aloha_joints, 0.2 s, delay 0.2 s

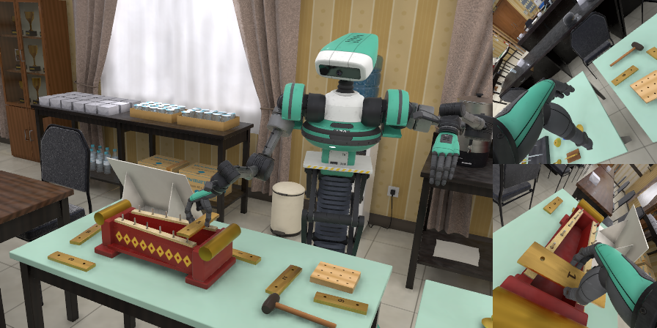R joints 35 16 4 75 -26 -107 85, 509 -464 187, 3 0 -100, -26 -97 -1, 44, tips 14 15 124, 23 74 125, 6 74 125, -10 43 56, -22 42 51. L joints 43 82 -22 123 80 -74 24, 438 299 414, -1 0 -100, -97 24 1, 96, tips 15 12 123, 21 -106 124, 4 -106 125, -13 -107 122, -28 -104 102. Torso joints 325. Base. Camera 1902 -36 867, -94 -18 -30, -20 98 4
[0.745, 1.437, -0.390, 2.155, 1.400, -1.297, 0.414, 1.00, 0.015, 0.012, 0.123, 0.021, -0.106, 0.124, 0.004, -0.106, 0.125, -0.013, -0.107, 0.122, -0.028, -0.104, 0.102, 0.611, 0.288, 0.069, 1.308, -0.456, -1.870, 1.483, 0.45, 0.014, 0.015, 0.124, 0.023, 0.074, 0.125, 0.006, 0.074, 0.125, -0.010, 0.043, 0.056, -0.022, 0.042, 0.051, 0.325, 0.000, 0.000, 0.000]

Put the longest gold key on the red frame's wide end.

[0.739, 1.449, -0.388, 2.157, 1.407, -1.287, 0.413, 1.00, 0.015, 0.012, 0.123, 0.021, -0.106, 0.124, 0.004, -0.106, 0.125, -0.013, -0.107, 0.122, -0.028, -0.104, 0.102, 0.607, 0.285, 0.072, 1.308, -0.460, -1.864, 1.496, 0.30, 0.018, 0.055, 0.112, 0.022, 0.053, 0.120, 0.005, 0.054, 0.118, -0.010, 0.043, 0.056, -0.021, 0.041, 0.051, 0.325, 0.000, 0.000, 0.000]
